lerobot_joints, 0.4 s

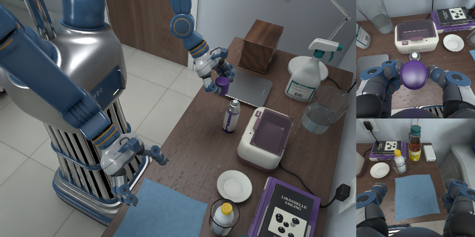R joints 13 33 -3 130 7 -38 64, 519 -269 1033, 76 -9 -64, -11 -99 0, 100, tips 0 -62 116, 15 60 118, -15 61 118. L joints -4 43 -4 121 23 -29 56, 549 137 1007, 68 -5 -73, -7 -100 0, 38, tips 0 30 115, 15 -30 117, -16 -31 117. Torso joints 292. Camera 721 -500 1631, -28 56 -78, 88 47 1
{"right_j1.pos": 12.9, "right_j2.pos": 32.9, "right_j3.pos": -2.8, "right_j4.pos": 130.1, "right_j5.pos": 7.3, "right_j6.pos": -37.8, "right_j7.pos": 64.3, "right_grip.pos": 87, "right_thumb_x.pos": 0.0, "right_thumb_y.pos": -62.3, "right_thumb_z.pos": 116.2, "right_index_x.pos": 15.4, "right_index_y.pos": 60.1, "right_index_z.pos": 117.5, "right_middle_x.pos": -15.2, "right_middle_y.pos": 60.8, "right_middle_z.pos": 117.5, "left_j1.pos": -4.2, "left_j2.pos": 42.6, "left_j3.pos": -3.8, "left_j4.pos": 121.4, "left_j5.pos": 23.0, "left_j6.pos": -29.4, "left_j7.pos": 55.9, "left_grip.pos": 33, "left_thumb_x.pos": 0.0, "left_thumb_y.pos": 30.0, "left_thumb_z.pos": 114.6, "left_index_x.pos": 15.1, "left_index_y.pos": -29.8, "left_index_z.pos": 116.6, "left_middle_x.pos": -15.6, "left_middle_y.pos": -31.2, "left_middle_z.pos": 117.1, "t1.pos": 291.9}

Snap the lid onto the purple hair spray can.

{"right_j1.pos": 12.8, "right_j2.pos": 32.9, "right_j3.pos": -2.8, "right_j4.pos": 130.1, "right_j5.pos": 7.3, "right_j6.pos": -37.8, "right_j7.pos": 64.3, "right_grip.pos": 88, "right_thumb_x.pos": 0.0, "right_thumb_y.pos": -62.2, "right_thumb_z.pos": 116.2, "right_index_x.pos": 15.5, "right_index_y.pos": 60.4, "right_index_z.pos": 117.5, "right_middle_x.pos": -15.6, "right_middle_y.pos": 60.1, "right_middle_z.pos": 117.2, "left_j1.pos": -7.2, "left_j2.pos": 46.6, "left_j3.pos": -7.4, "left_j4.pos": 111.5, "left_j5.pos": 28.0, "left_j6.pos": -22.3, "left_j7.pos": 52.1, "left_grip.pos": 20, "left_thumb_x.pos": 0.0, "left_thumb_y.pos": 15.0, "left_thumb_z.pos": 107.8, "left_index_x.pos": 13.8, "left_index_y.pos": -16.8, "left_index_z.pos": 111.6, "left_middle_x.pos": -15.4, "left_middle_y.pos": -16.6, "left_middle_z.pos": 111.1, "t1.pos": 292.0}
